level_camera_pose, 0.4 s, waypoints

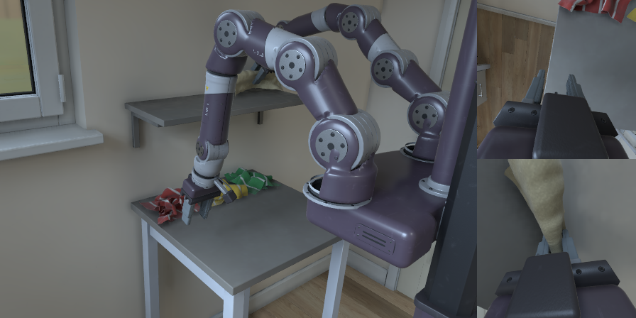R 69 231 1468, -41 77 49, -49 -64 59, 24. L -92 523 954, -20 95 23, 76 0 65, 45. Base. Camera 1407, 2 35 94, 100 -5 0
R517558617459577549451436559024 L477631488480595523576500565045 B500500500

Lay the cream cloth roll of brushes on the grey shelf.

R518560617458576550451435558019
